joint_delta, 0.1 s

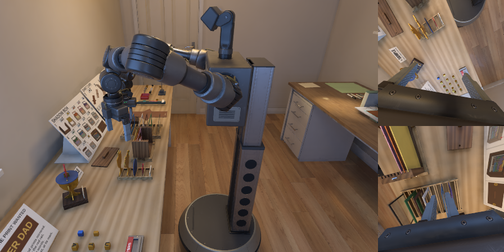R joints 103 15 -127 81 -59 18 -117, 597 -186 162, 0 1 -100, 100 6 0, 22. L joints 130 41 -124 112 -74 25 -153, 484 321 339, 0 0 -100, -77 63 0, 110. Torso joints 755. Base. Camera 187 1109 793, 2 -88 -47, -100 -3 1

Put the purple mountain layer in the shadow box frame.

R488519491445493515433500 L501501500500499501499500 B500500500
